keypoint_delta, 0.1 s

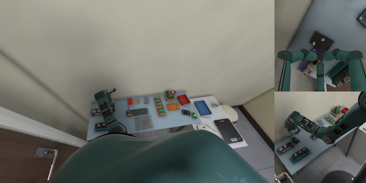R -246 762 402, -1 100 0, 25 0 -97, 17, tips 0 -17 137, 15 9 136, -15 8 136. Base. Head -35 55. Camera 850, 0 82 57, 100 0 0

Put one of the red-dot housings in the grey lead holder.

R507510507497500502499500493t500500500i500500500m500500500 B500500500
